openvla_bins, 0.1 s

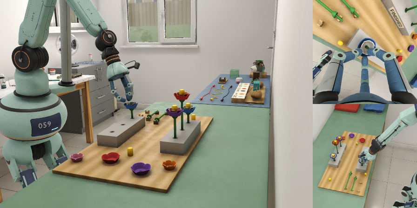R -121 -26 1206, 35 94 -4, -22 4 -98, 15, tips 0 -16 147, 13 8 147, -13 7 146. Base. Camera 406, -3 -97 -25

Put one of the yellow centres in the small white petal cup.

127 125 127 128 129 126 60 128 128 128 128 128 128 128 128 128 128 128 128
